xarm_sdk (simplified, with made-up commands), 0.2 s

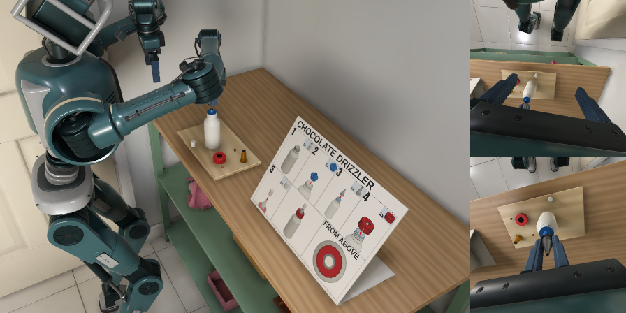R 448 38 194, 0 -1 -100, -18 98 -1, 18. L 275 88 310, 0 0 -100, 0 100 0, 110. Base. Camera 103 -1169 965, 26 73 -63, 94 -33 0
right.set_servo_cartesian([448.4, 37.8, 194.4, -179.6, 0.0, -169.5])
right.set_gripper_position(141)
left.set_servo_cartesian([274.7, 87.8, 309.6, -180.0, 0.1, -180.0])
left.set_gripper_position(850)
base.move(0.0, 0.0, 0.0)

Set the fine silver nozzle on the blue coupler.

right.set_servo_cartesian([446.6, 36.4, 193.2, -179.6, -0.1, -169.5])
right.set_gripper_position(112)
left.set_servo_cartesian([274.9, 88.0, 309.5, -180.0, 0.1, -180.0])
